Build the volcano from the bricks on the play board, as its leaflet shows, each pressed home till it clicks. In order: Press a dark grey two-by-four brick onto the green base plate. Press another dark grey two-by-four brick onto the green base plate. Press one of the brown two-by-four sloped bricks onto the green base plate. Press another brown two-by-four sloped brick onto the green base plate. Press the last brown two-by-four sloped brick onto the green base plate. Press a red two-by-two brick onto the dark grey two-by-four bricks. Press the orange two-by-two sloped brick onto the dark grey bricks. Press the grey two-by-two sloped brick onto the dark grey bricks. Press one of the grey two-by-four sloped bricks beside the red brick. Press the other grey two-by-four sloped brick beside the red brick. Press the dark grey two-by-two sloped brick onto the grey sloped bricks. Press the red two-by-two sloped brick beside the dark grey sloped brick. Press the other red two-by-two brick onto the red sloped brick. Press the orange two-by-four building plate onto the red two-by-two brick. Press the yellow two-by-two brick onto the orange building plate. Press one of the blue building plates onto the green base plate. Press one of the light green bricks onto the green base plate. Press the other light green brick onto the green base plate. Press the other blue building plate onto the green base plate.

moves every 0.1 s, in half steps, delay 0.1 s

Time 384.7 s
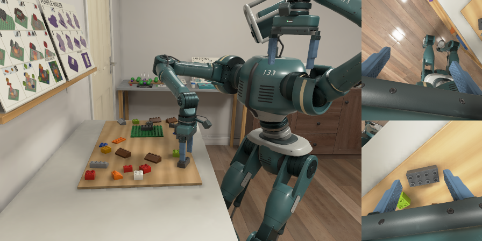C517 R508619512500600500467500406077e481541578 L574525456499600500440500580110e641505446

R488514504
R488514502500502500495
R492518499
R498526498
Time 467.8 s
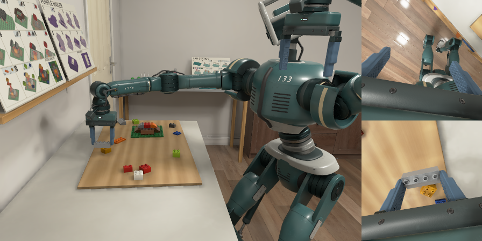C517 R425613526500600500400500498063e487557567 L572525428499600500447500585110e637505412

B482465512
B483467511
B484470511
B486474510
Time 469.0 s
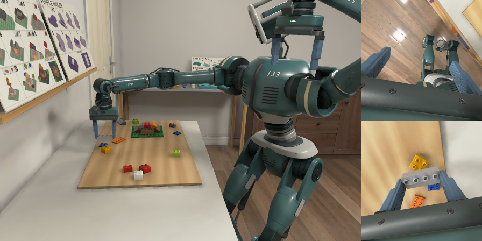C517 R423613541500600500400500492063e483557586 L575525452499600500442500582110e642505440

hold
R507488513
R516478528
R527474554
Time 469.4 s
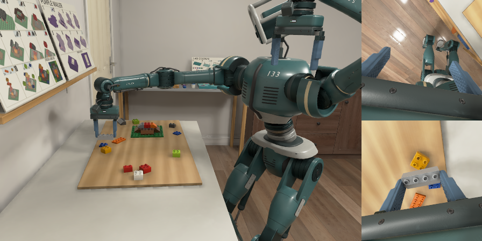C517 R425611544500600500400500492063e483556592 L575525452499600500442500582110e642505440

R539478578
R549486594
R555496604500498498500
R555500605
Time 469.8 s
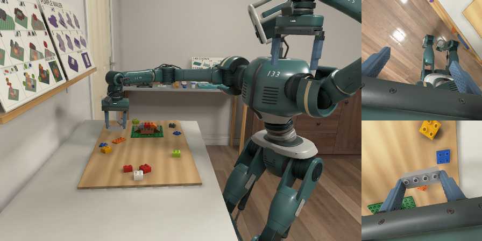C517 R433607560499600500400499492063e484556611 L575525452499600500442500582110e642505440

R555500605
R555500605
R555500605
R553500606500498498500
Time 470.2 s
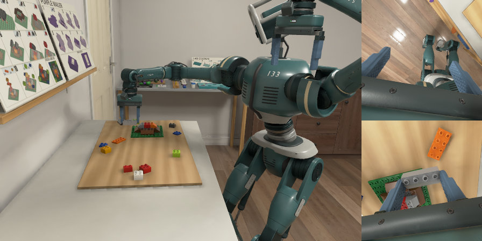C517 R445607583499600500400499491063e494555635 L575525452499600500442500582110e642505440

R553502606
R550508600
R546514589
R533518563
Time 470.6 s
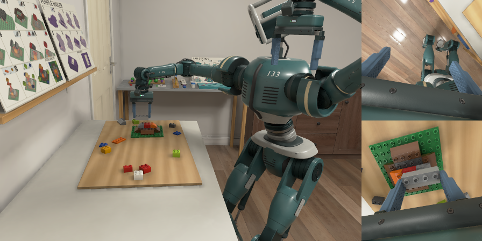C517 R456609604499600500400499490063e510552653 L575525452499600500442500582110e642505440

R522516539
R510510519
hold
hold
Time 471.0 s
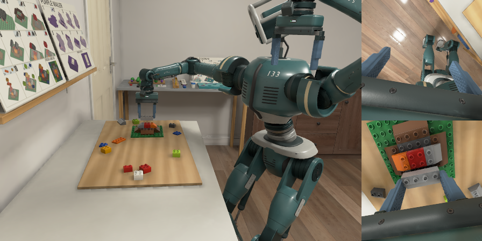C517 R460611612500600500400500490063e518550659 L575525452499600500442500582110e642505440

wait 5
R500506500500498500500
R502516502500496500500
R502524502
R502526500
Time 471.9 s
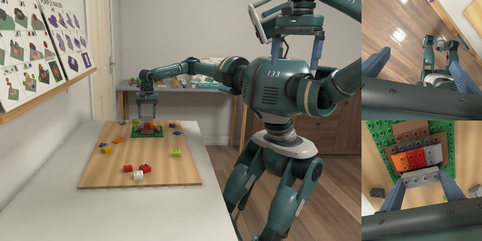C517 R460614612500600500401500489063e518550659 L575525452499600500442500582110e642505440

R502524498
R500522498
R500520500
R500522500
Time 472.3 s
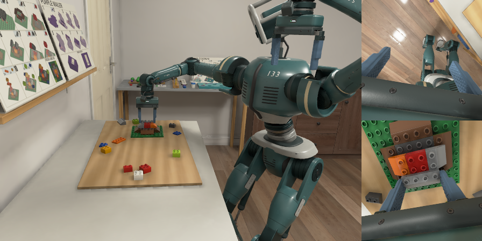C517 R460618612500600500401500489063e517550658 L575525452499600500442500582110e642505440

R500528500
R500534500
R500530502
R500528502
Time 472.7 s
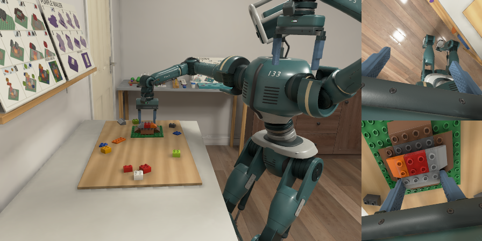C517 R460619612500600500401500489063e517550658 L576525452499600500442499582110e642505440

R500518500
R500506500
R500502500
hold
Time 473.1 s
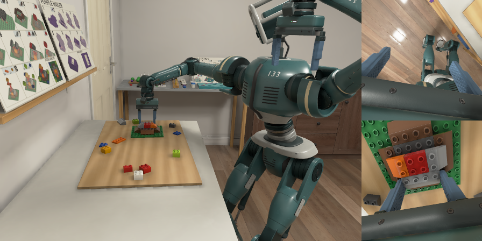C517 R460619612500600500401500489063e517550658 L575525452499600500442500582110e642505440

hold
hold
R500502500500500500510
R500502500500500500505
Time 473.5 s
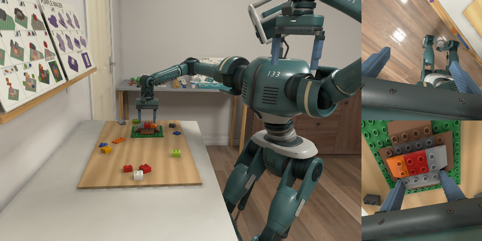C517 R460619612500600500401500489068e517550658 L575525452499600500442500582110e642505440

R500500500
R500486500
R500472500
R500458500
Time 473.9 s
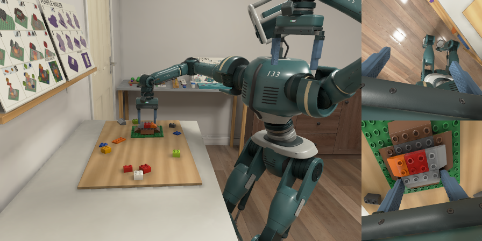C517 R460618612500600500401500489068e517550658 L575525452499600500442500582110e642505440

R498454500500502500500
R487468509500512500500
R469488520500526500510
R442502538500548500500
